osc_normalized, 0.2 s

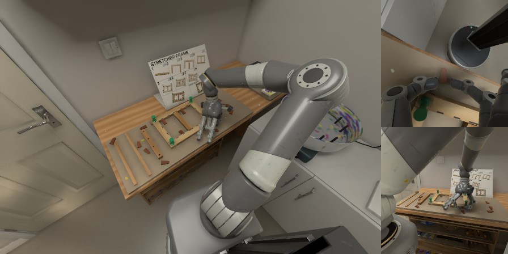R 453 -180 40, -27 -9 -96, -60 80 9, 24, tips 0 -25 158, 30 125 157, 0 22 160, -30 124 157. Camera 11 130 690, 59 -22 -78, -35 -94 0

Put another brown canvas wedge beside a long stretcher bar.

[0.006, 0.003, -0.067, 0.001, 0.005, -0.014, 0.69, 0.000, 0.000, 0.000, 0.000, 0.000, 0.000, 0.000, 0.000, 0.000, 0.000, 0.000, 0.000]
